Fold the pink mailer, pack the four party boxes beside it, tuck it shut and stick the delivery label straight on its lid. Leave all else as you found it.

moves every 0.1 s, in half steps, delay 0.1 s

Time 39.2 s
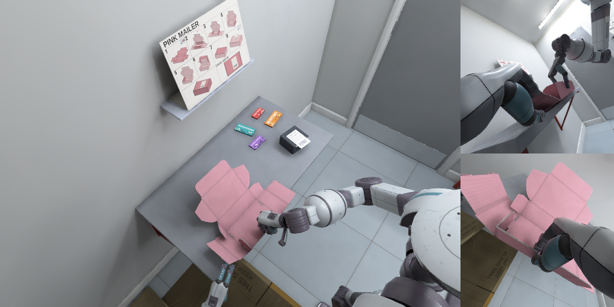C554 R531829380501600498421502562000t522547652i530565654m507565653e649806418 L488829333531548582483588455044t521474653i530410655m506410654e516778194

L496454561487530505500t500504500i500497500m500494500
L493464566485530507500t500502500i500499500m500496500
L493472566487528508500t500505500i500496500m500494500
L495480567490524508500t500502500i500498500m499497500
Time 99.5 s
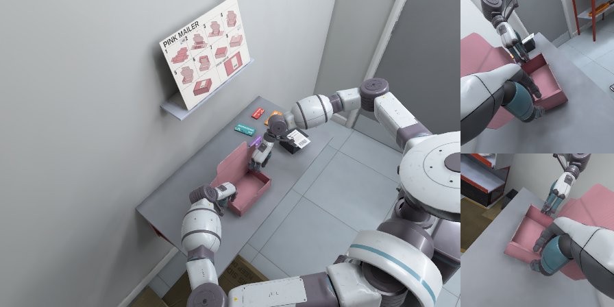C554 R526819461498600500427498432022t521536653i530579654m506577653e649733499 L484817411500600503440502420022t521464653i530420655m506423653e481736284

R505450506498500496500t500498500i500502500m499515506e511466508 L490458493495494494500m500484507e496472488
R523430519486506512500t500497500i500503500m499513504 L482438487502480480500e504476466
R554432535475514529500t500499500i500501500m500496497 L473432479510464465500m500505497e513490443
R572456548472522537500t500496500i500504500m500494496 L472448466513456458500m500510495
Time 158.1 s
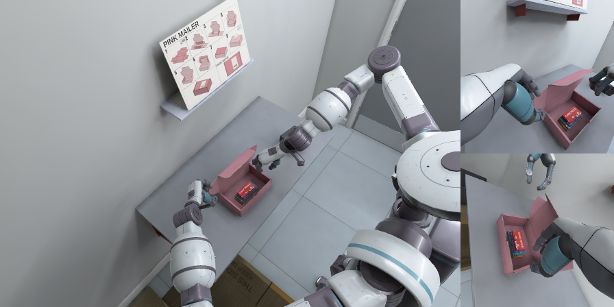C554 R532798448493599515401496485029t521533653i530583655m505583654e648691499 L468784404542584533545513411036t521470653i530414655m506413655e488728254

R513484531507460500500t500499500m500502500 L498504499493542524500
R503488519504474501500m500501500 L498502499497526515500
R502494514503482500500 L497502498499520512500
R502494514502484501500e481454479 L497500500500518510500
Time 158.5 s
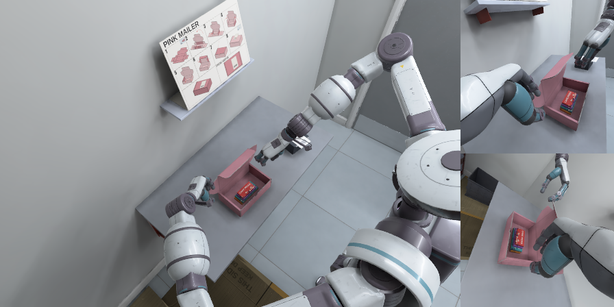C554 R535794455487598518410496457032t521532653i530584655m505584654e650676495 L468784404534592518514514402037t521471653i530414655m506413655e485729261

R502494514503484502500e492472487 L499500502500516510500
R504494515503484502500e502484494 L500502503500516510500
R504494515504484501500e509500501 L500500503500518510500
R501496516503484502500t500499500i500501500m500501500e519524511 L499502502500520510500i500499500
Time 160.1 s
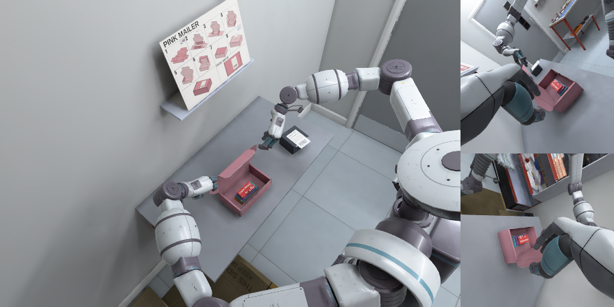C554 R530785477449586499493494400037t521530653i530587655m505586654e664713502 L462784407503593536414521453037t521471653i530413655m506413655e482739279

R474496540506446519500e433522495 L484504509532568527500
R483496525505468511500 L483502510532566527500
L485502507529558525500
L495500504516532516500
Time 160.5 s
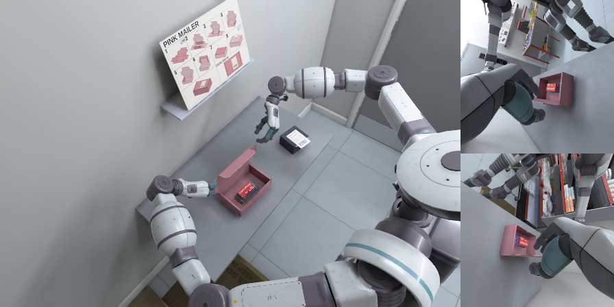C554 R525784484441578480531499405038t521529653i530587655m505587654e653718501 L459784410509582556400507506037t521471653i530413655m506413655e482742289

L499498502504510505500
hold
hold
hold
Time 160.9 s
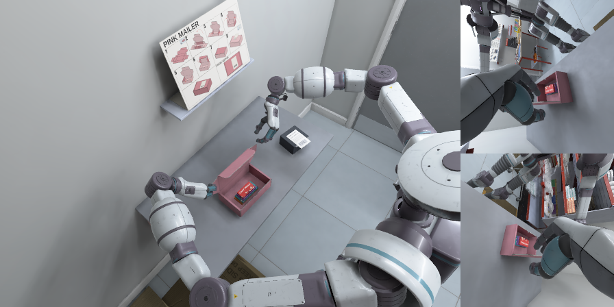C554 R526783484441578481531500405038t521529653i530587655m505587654e652718501 L459784410513578561402500521037t521471653i530413655m506413655e481743293

hold
R499502502
L500498497
hold
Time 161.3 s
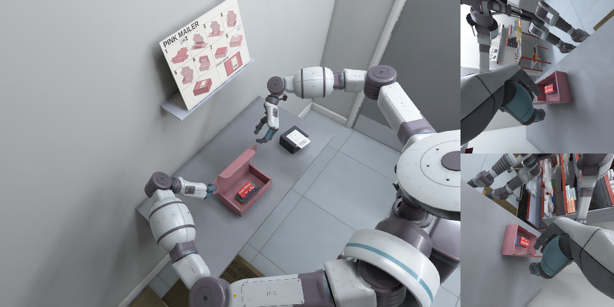C554 R525784484441579481531500405038t521529653i530587655m505587654e652718501 L458784411513579560402500521037t521471653i530413655m506413655e481743293

hold
hold
R488522482503492502500t500502500i500498500m500498500 L517524514500508503500t500498500i500502500m500502500e500504510
R479544463505486503500t500503500i500496499 L532544527502514504500t500496499i500504499m500502499e502514521
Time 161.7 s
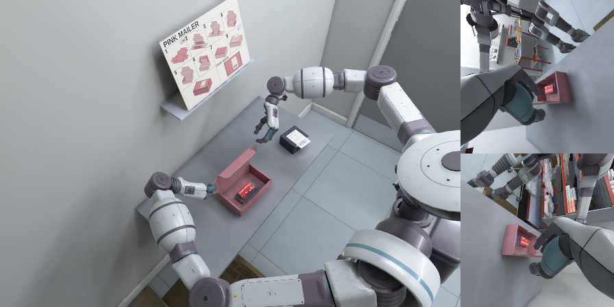C554 R525784484441579481531500405038t521529653i530587655m505587654e652718501 L458784410513579560402500521037t521471653i530413655m506413655e481742292

R475550463t501512498i500491498m501496499 L531550532503510502500t500499500i500502500m500502500e504520522
R474536474t500501500i500497500m500498500 L522536528502504501500t500497500i500504500m500504500
R482524480t500502501i500497501m500495500 L517522517i500504500m500504500
R493518483500498500500t499500501i500498501 L516518509t500497500i500505500m500505500
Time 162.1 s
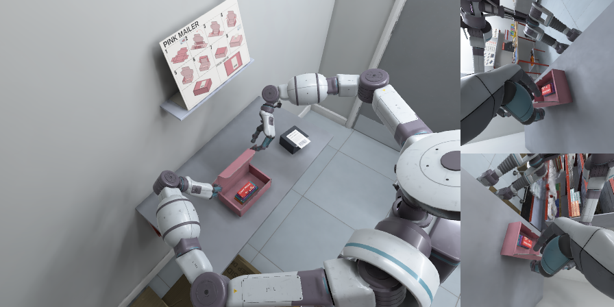C554 R520793478441578479537502407025t522536652i530580654m506584654e645722500 L464793416516578561404498527032t521468653i530416655m506416655e482746297

R498508489i500496500m500495500 L510508502t500497500i500505500m500505500
R502502494t500505500i500496500m500495500 L506502499t500497500i500504500m500505500
R503502495i500496500m500495500 L504502498t500497500i500504500m500504500
R505502496t500504500i500496500m500495500 L505502496t500497500i500505500m500504500
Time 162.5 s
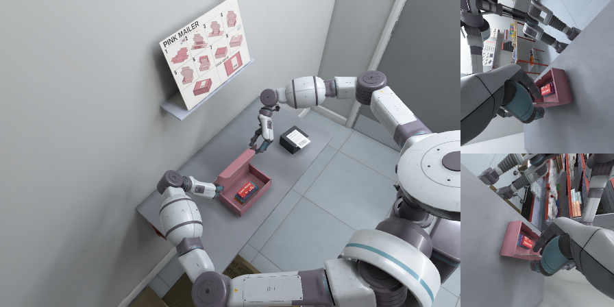C554 R519795475442578478538502407021t521537653i530577655m506578654e644723500 L467795417515578561404498527022t522465653i530422655m506422654e482747297

R505500496t500504500i500496500m500496500 L505498496t500496500m500504500
R505500496t500502499i500497499m500499499 L505498496t500496500
Rt501508498i500494498m500498499 Lt500496500
Rt501513496i500492497m500497498 Lt500496500
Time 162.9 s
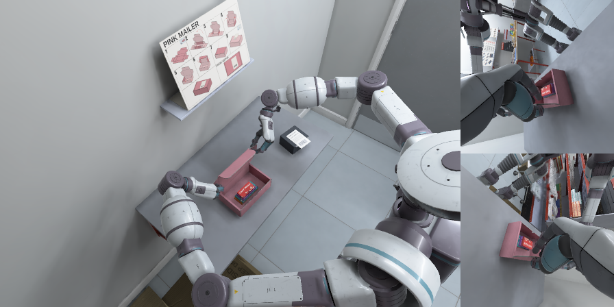C554 R520795474442578478538503407011t522541653i530572655m506573654e645723500 L468795417515578560404498527013t522461653i530427655m506427654e483747296

Rt501516495i500490497m500495499 Lt500497499i500503499m500501499
Rt501519493i499489496m501492497 Lt501489496i500508497m500504498
Rt502519492i499489495m501491496 L500500500t502480493i500514495m501507497
Rt502520492m501491496 Lt501483494
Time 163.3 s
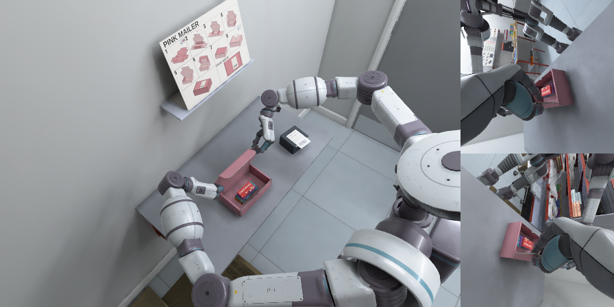C554 R520795474442578478538502407001t522548651i530566652m506573654e645724500 L468795416515578560404498527007t522457652i530431653m506428654e483747296

Rt502521492i500488495m500490496 Lt501485495m501508497
Lt501483493i499509496m500509496
Ri500487495 Lt502480492i499510495m500509496
Rt502521492i499486495m501490496
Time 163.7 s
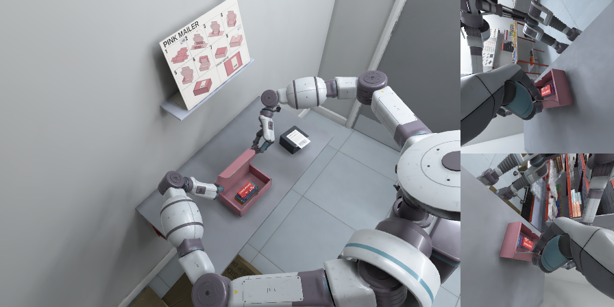C554 R520795474442578478538502408000t522549651i530566652m506571654e645724500 L468795417516578560404498528000t522453651i530435652m506429654e483747296

Lt502479492i500512495m501511496
Lt502480492
Rt502523491i500486494
R500498500
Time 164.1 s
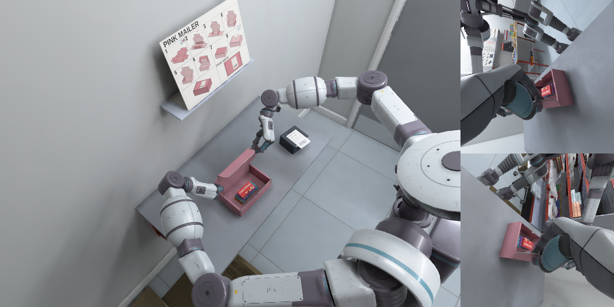C554 R520795474442578478538502408000t522548652i529565653m506570654e645723500 L468795416516578560404498528000t522452651i529435652m506430654e483747296

R501498498 L501498498
hold
hold
hold
R505500489499524502500e536492508 L511500498500476500500
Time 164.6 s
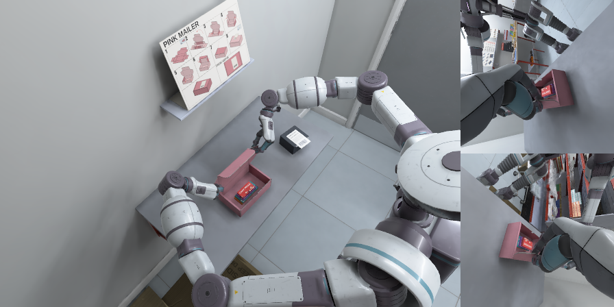C554 R520795474442578478538502408000t522548652i530565653m506570654e645723500 L468795416516578560404498528000t522452651i530435652m507430654e483747296

R508500479499546502500e565486511 L522502496500454500500
R512498472499554502500e571484511 L533498491501446498500
R511498471499554502500e563480508 L533500494501446498500
R505500472498554503500e551470504 L527500500503446500500t501479492i500513495m500510495
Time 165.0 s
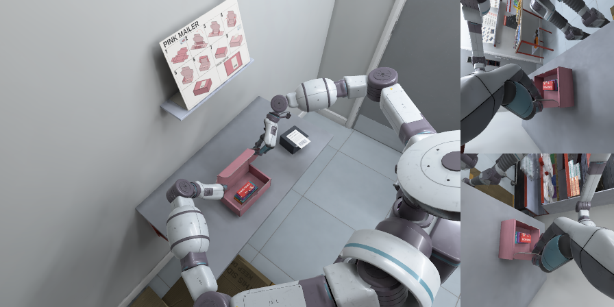C554 R522795471438578497507503400000t522548652i530565653m506570654e655721502 L472795415496578562400498496000t523452651i530436652m507431654e484748283

R501500474496554502500 L525500503503446500500
R500500476496546502500 L524500504504454498500
R498500474499538502500 L522502503502462497500
R496500478499534502500 L521500505501466498500e502484472
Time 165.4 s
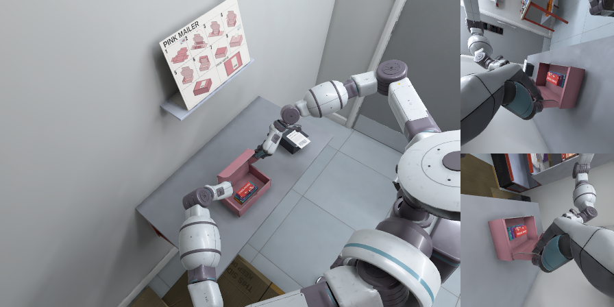C554 R522796467440578519471501404000t522548652i530564653m506570654e662712502 L476795416474578557408498461000t523453652i531436652m506432654e486746270

R494500484499526502500e464416492 L514500505503474500500e501484481
R496500488500518500500e462424488 L509500504503482500500
R500498490500512500500 L506500502502488501500
R504500488498508499500e483468493 L508500503500488500500
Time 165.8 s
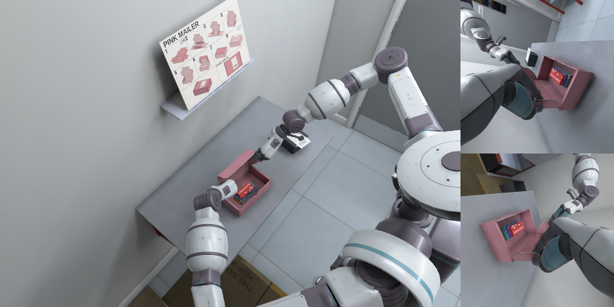C554 R521795464444577530454501411000t522548652i530565653m506569653e655696501 L478795416465578552416499445000t523453652i531436653m506432653e487743266

R502502490498508499500e507520505 L508500503500488500500
R501502496500512500500e518546510 L509500504500488500500
R497498498500514500500 L507498505500488500500
R495498497499512502500 L505498503500490500500
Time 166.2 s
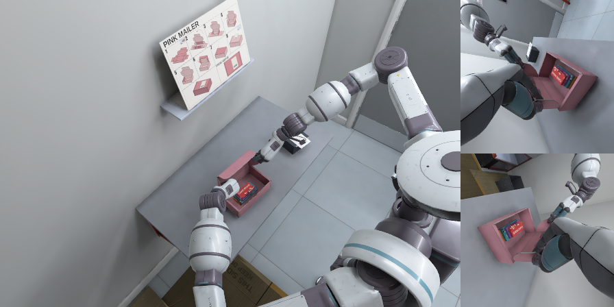C554 R522795462447578533448501415000t522548652i530565653m506569653e655695501 L479795417460578549422499438000t523453652i531436653m506432653e487742265

R496500495500512503500 L506502502503488500500
R497502490502520504500e521576505 L512502504504480501500
R496502485502530504500e510584502 L518504505503470502500
R493502483503536507500e498580499 L520504509505464503500
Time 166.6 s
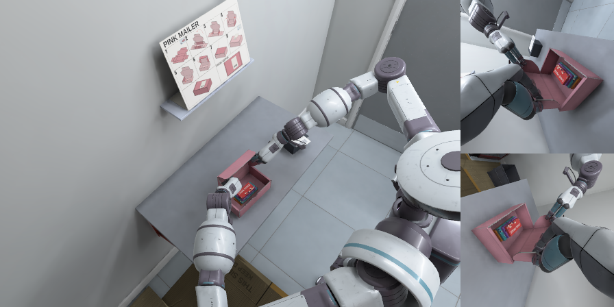C554 R521796461451577540437500422000t522548652i530565653m506569653e659709502 L481795417454577545430500429000t523453652i531436653m506433653e487742264

R492506480504540508500e486582495 L524506512507462505500e513552509
R490506476505544511500e474582492 L524508512508458506500
R500514473512534518500 L525516503515466513500i498513494m500507497
R513524475520518527500 L527524490524482524500
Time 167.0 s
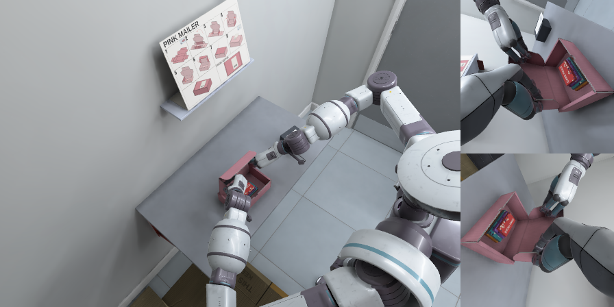C554 R520796457460573556417497444000t522548652i530565653m506568653e657725501 L485796419441573534453503412000t523453652i531436653m506433653e489751266

R524532476527506531500t503522491i499485493m500494497 L528532478527492531500
R526536477529502532500 L526536477526498533500e550564452
R521538481527500531500e525580481 L521536481526500533500e547552454
R519538484528498529500 L517538483526502533500e549550458
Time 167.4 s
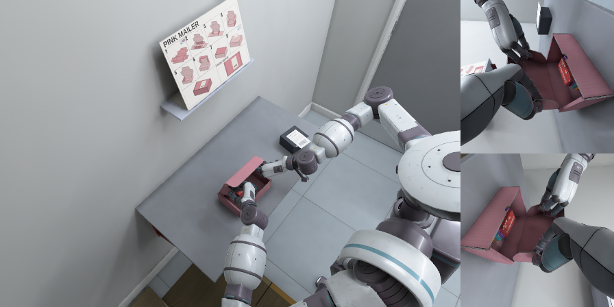C554 R524801452449552569416489447000t522548652i528565653m506568653e660744498 L491801415426552543456510411000t522453651i530436653m506433653e498766258

R516540487529498528500 L516540484524504532500e552552463
R517542490529498525500 L515540486523504530500e558560470
R515542489527496524500 L512538486521502529500e568570472
R513540492524496522500 L511538488518502527500e573572476
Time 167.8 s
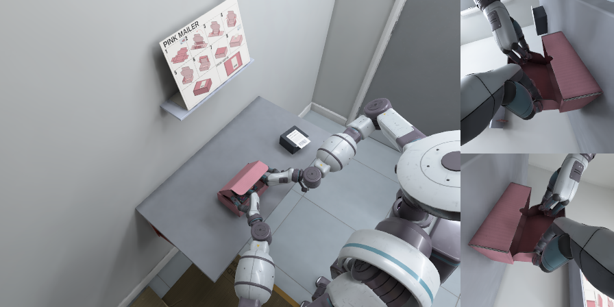C554 R527808449440527576420484442000t521548652i528565653m506568653e664758494 L494808412419527552451516414000t522453651i530436653m506433653e508776251

R509534494521498519500 L509532491517502524500i499514493m501507496e576570482
R509534494522498518500 L506530492517502521500e582572484
R509534494520498517500 L506530492515502520500e587572488
R505524496513498509500 L505522493507500515500e561548494
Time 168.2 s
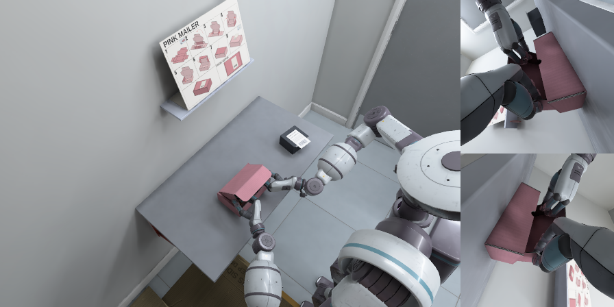C554 R529812448436508577423482438000t521548652i528565653m506568653e667767489 L495812411417509555447518417000t522453651i529436652m506433653e524791246

hold
Ri501484492
hold
hold
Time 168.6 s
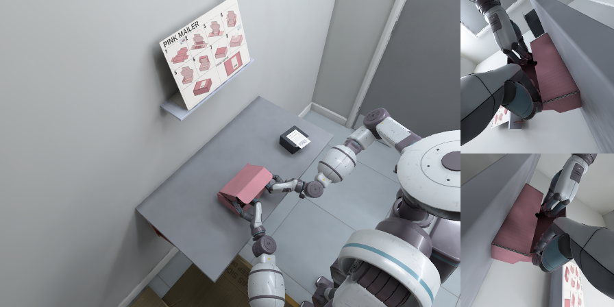C554 R530815447435501576425482437000t521548652i528565653m506568653e667769488 L496815410417502556445517418000t522453651i529436652m506434653e532796245

hold
Rt501511497i500492497m500497499 Lt501489497i500508497m500503499
Rt499500500i499500500m500499500 Lt500499500i500501500m500501500
Rt500499500i500501500m500501500 Lt500501500i500499500m500499500
hold
Rt501500500i500501500m500501500 Lt500500499i500499499m500499499
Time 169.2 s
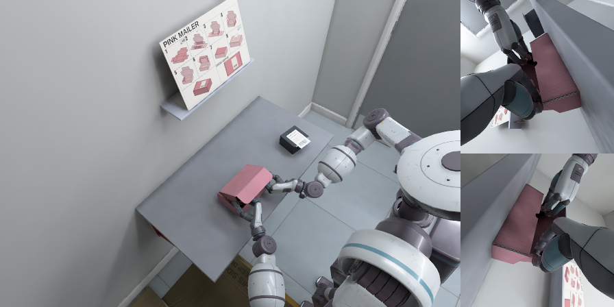C554 R530815447435501576425482437001t521546652i528566653m506569653e667770488 L496815410417502556445517418000t522455652i529435653m506433654e532797245

Rt501501499i500501500m500501500 Li500499500m500499500
Rt501499499i500503500m500503500 Lt501501499i500497500m500497500
Rt501498499i500503500m500503500 Lt501502499i500497500m500497500
Ri500504500m500503500 Lt501502500i500496500m500496500
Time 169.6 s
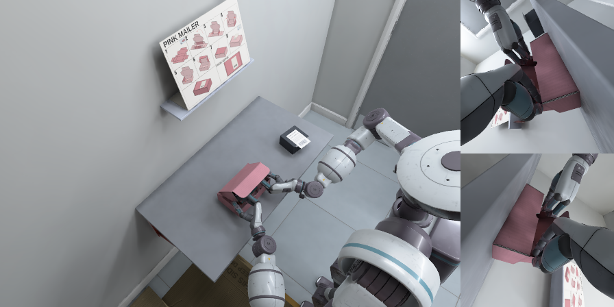C554 R530815447435501576425482437004t521545652i528567653m506570653e666770488 L496815410417502556445517418004t522456651i529434652m506431653e532797245

Rt500497501i501505501m500503501 Lt500502502i501494502m500495501
Rt500495502i501508502m500506501 Lt499504502i501492502m500493501
Ri501507501 Lt499504501i501493501
Rt500497501 Li500495501
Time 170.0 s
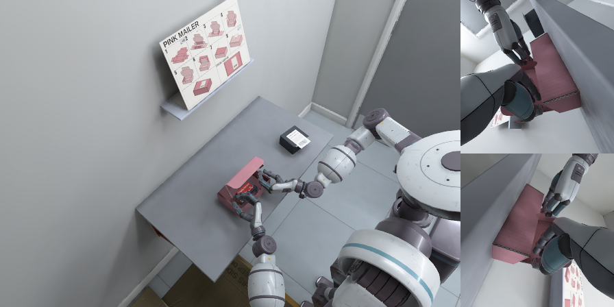C554 R530815447436501576425482437013t521541652i529574654m506575654e666770488 L496815410417502556445517418013t522459653i529427654m506425654e532797245

Rt500498500 Lt500502500
hold
Lm500499501
R510500490 L510500492
R524500473 L529500479
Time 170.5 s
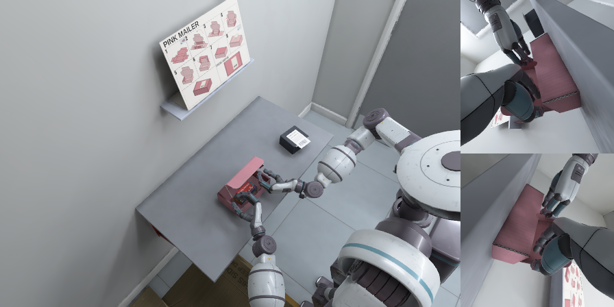C554 R530815447436501576425482437021t521537653i529578654m506578654e666770488 L496815410417502556445517418021t522462653i529422655m506422654e532797245

R536500459i500501500m500501500 L546500469i500499500
R539498454 L550498467
R530498465e506510495 L537498475
R513500485 L517498490502500501500
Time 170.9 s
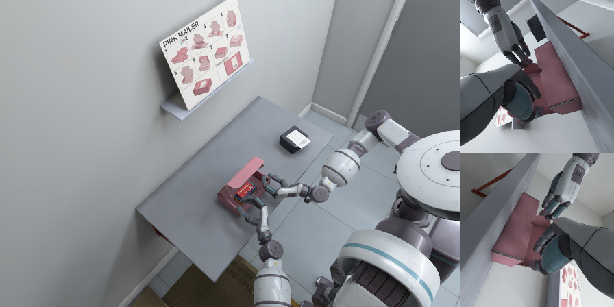C554 R535815441435502576425482437021t521537653i529579654m506579654e669772487 L503815405417502556445517418021t522463653i529421655m506421655e535795240

R511500508497506498500 L494500488498494496500
R528498529490518490500 L475498466492484490500
R545494541484524484500e531486505 L466492447489478485500e481460472
R552490541481526482500e530478509 L465492439487474481500e471450472
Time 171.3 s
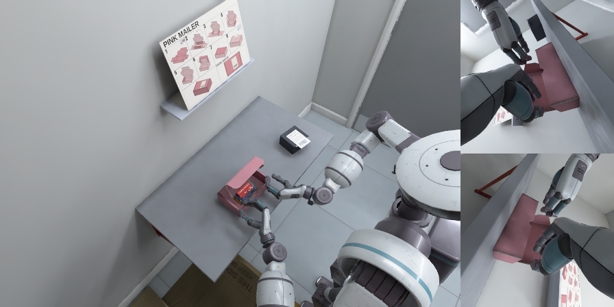C554 R540815440438504579422482440022t521537653i529579654m506579654e672772487 L505815401415504553449517416022t522463653i529421655m506421655e535793236

R542482541478522480500t500498500i500501500m500501500e531466515 L463486448484478474500t500502501i500499500m500499500e448434480
R526476536470512477500e528452522 L468480463480488466500e426414487
R517470531465504473500t500498500i500502500m500502500e529436528 L468472475478494462500t500502500i500498500m500498500e419402494
R515470528465502473500e528428527 L472470480476498461500
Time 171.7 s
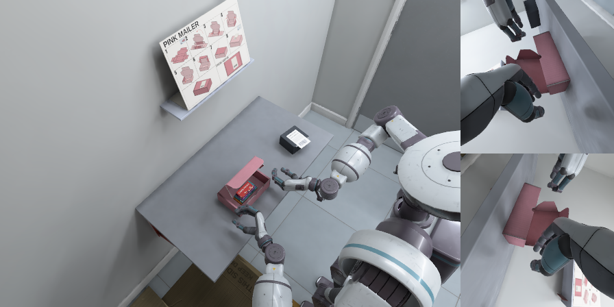C554 R551812449455528585411487457024t521536653i529580654m506580654e679765490 L496812388411527537466514407024t521464654i529420655m506420655e525778231

R513466526465500473500t500498500i500502500m500502500e526424526 L474466482477500460500
R513468526465500473500e526422523 L477466481477500460500t500502500m500498500
R513470524467500474500e523428519 L475470483479500461500
R507476517477500484500e516448511 L482474490487500474500t500501500
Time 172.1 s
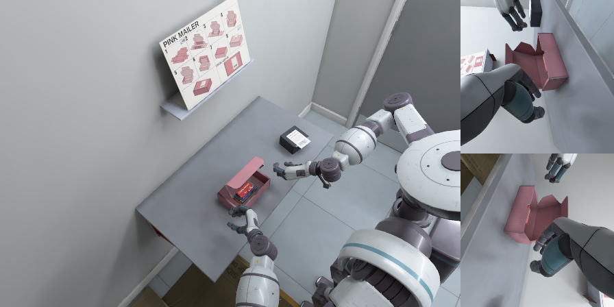C554 R554807454463554575409493459027t521534653i529582654m506582654e685749495 L491808384421553530470508405026t522465653i529419655m506419655e510758231

R501492508487500494500 L493492495495500487500
hold
hold
R483492517486494488500t501499500i500502500m500502500 L493476507501496481500i500499500
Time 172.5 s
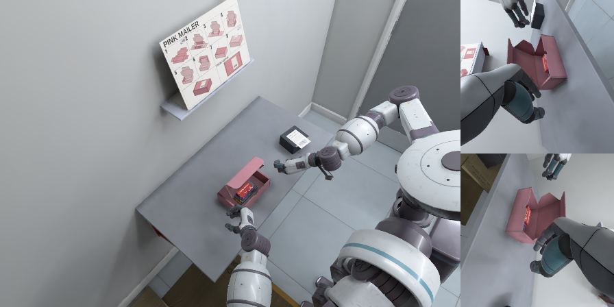C554 R555805457468567567408496460028t521534653i529582654m506582654e687742497 L489805381430567524471504405028t521466653i529418655m506417655e507750232

R466486535472488478500t501498500 L486456512501494460500t500502500i500497500m500498500
R457478543467488474500t500496500i500504500m500504500 L481446513503494453500t500503500i500497500m500497500
R459484542466488476500t500496500 L481454513503494453500t500504500i500497500
R458480539467488477500t500499500i500501500m500501500 L482454512502494455500t500501500i501500500m500500499
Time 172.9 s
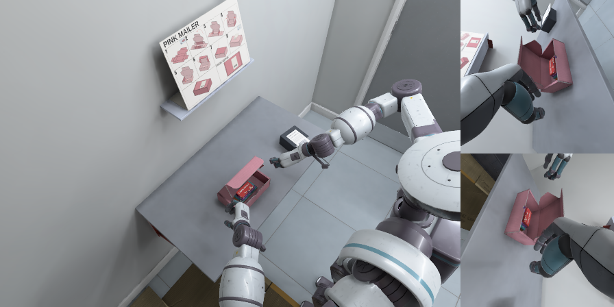C554 R550803462474580554411501455033t522532653i529584654m506585654e685733499 L487798383446581523476511404032t521468653i529416655m506416655e504744233

R461480538469488478500t500497500i500503500m500503500 L483454510503494458500t500503500i500497500m500498500
R461482538469488478500t500497500m500503500 L483456510503494458500i500497500m500497500
R460484540469488478500t500499500i500501500m500501500e452486506 L483458510503494458500t500501500i500499500m500499500
R456482545466488476500t500497500i500503500m500503500e443516501 L481454513503492453500t500503500i500497500m500497500
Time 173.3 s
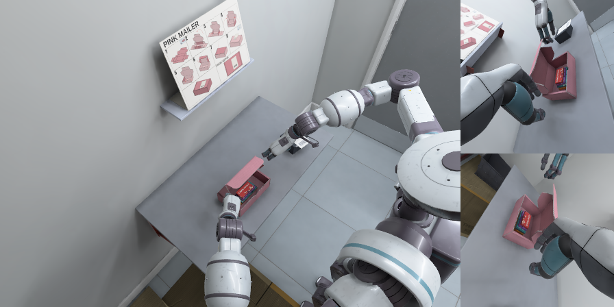C554 R543800469485594531416504446040t521528653i529588654m506588654e677723501 L485789385473594522485519403037t521471653i530413655m506413655e501740235

R452484547462486474500t500499500i500501500m500501500e425532499 L482452519501490450500t500500501i500501500m500500499
R443486546461486472500t500496500i500504500m500504500 L484454530498484447500t500503500i500497500m500497500
R437490544462486471500t500499500i500501500m500501500 L487462542496480446500t500499500i500500499m499500500
R431498532470486477500t500496500i500504500m500503500 L493474556490472449500t500503500i500496500m500497501
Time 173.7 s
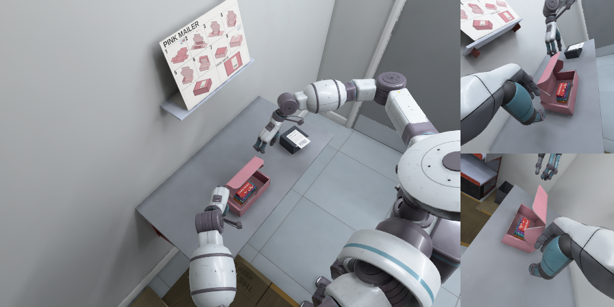C554 R534796478501600504422503437044t521526653i529590654m506590654e662727501 L483779390507597522501522402040t521472654i530412655m506412654e497740241

R426508514479488485500t500499500i500501500m500501500 L499486568482466456500t500500499i500499500m500499500
R424522493490492493500t500496500i500503500m500503500 L507496578478462462500t500503500i500497500m500497500
R422532475503496502500t500499500i500501500e422514479 L513500582475460466500t501500500i500501500m500499500
R422540462510500510500t500496500i500503500m500504500e438510481 L515504584472460466500t500504500i500497500m500497500
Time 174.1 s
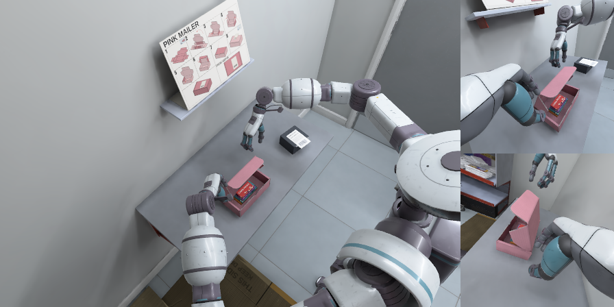C554 R518798481513598486429499430049t521523653i529593654m506593654e638733497 L484775404536592516529505405044t521474653i530409655m506410655e490746258

R423542456514502512500t500499500i500501500m500501500e446514479 L515508584472460466500t500501500i500499500m500499500
R421542457516502516500t500496500i500503500m500503500e447516478 L519514584474460467500t500504500i500496500m500497500
R419546455516500516500t500494500i500506500m500505500e447518475 L529524584473460469500t500501500i500499500m500499500
R442536464512500511500t500491500i500509500m500508500 L540536582471460468500t500503500i500497500m500497500
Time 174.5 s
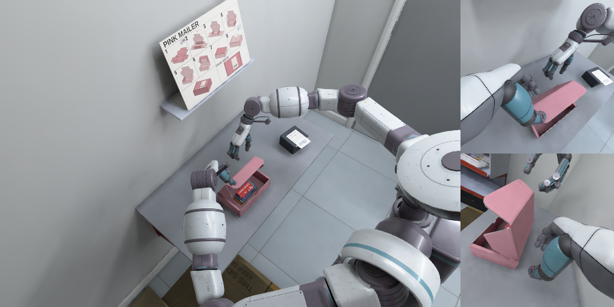C554 R503805474507600493429500430054t521521653i530595654m506596655e624736493 L488775419553584512551479417048t521476653i530408655m506407655e485749281

R473514483 L546542581474460467500t500506500i500495500m500494500e496516593
L538534561480470476500i500495500m500495500
L520514527
R503500500500500503500
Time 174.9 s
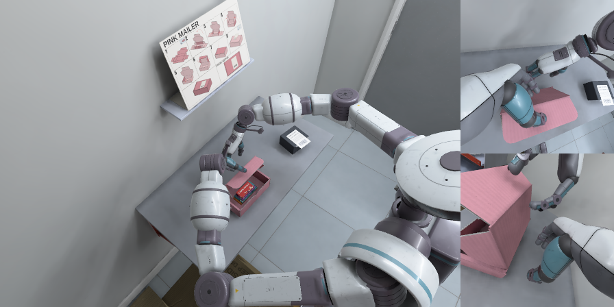C554 R493811469501600499429500430071t521512653i530604654m506604654e618738490 L498783438570570514563448443060t521482653i530402655m506401655e484753300

R501500496 L499500494
hold
hold
hold
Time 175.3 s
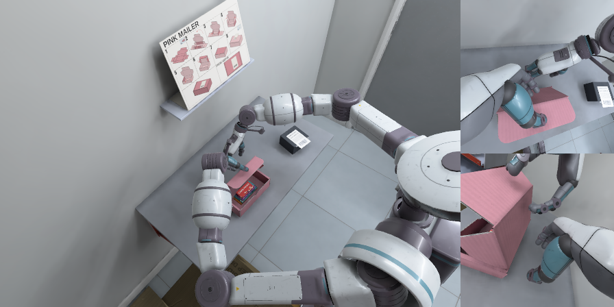C554 R493811468500600500429500430072t521512653i530604654m506604654e619738490 L499784438570570515564448444062t521483653i530401655m506401655e484753301

R500502503 L500502503
hold
hold
hold
